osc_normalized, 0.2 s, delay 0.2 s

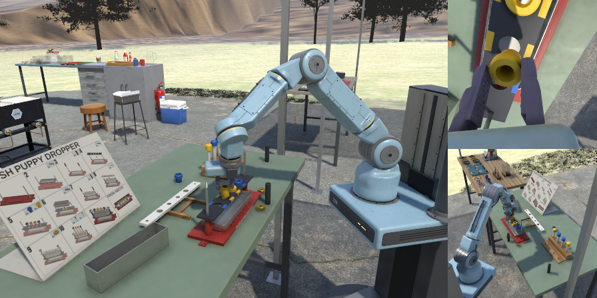R 604 38 126, -2 -26 -97, -100 9 0, 33. Camera 799 1012 596, -17 -93 -33, -98 19 -2

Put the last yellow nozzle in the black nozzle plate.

[-0.001, -0.028, -0.011, 0.000, 0.000, 0.000, 0.36]
